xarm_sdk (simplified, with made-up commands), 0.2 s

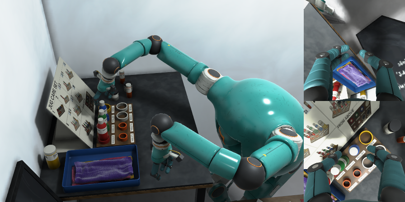R 544 -466 148, 15 -34 -93, -91 -41 0, 62, tips 0 -40 145, 12 39 147, -12 39 147. L 523 77 164, 1 0 -100, 88 48 0, 24, tips 0 21 145, 12 -20 146, -12 -21 146. Base. Camera 900 772 1110, -35 -71 -61, -89 46 -3
right.set_servo_cartesian([544.2, -466.2, 148.2, 179.7, -21.9, -65.7])
right.set_gripper_position(417)
right.move_thumb(0.0, -40.2, 145.4)
right.move_index(11.5, 38.7, 146.8)
right.move_middle(-11.5, 39.0, 146.9)
left.set_servo_cartesian([522.8, 77.2, 164.0, 179.7, 0.3, 118.5])
left.set_gripper_position(165)
left.move_thumb(0.0, 21.2, 145.3)
left.move_index(11.5, -20.1, 146.3)
left.move_middle(-11.5, -20.5, 146.2)
base.move(0.0, 0.0, 0.0)

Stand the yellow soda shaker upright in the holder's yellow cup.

right.set_servo_cartesian([543.3, -461.0, 171.9, 180.2, -23.1, -64.9])
right.set_gripper_position(441)
right.move_thumb(0.0, -41.8, 145.3)
right.move_index(11.5, 40.6, 146.7)
right.move_middle(-11.5, 40.9, 146.8)
left.set_servo_cartesian([522.8, 77.3, 164.0, 179.7, 0.3, 118.5])
left.set_gripper_position(166)
left.move_thumb(0.0, 21.8, 145.6)
left.move_index(11.5, -20.2, 146.3)
left.move_middle(-11.5, -21.4, 146.9)
base.move(-0.1, 0.0, 0.0)
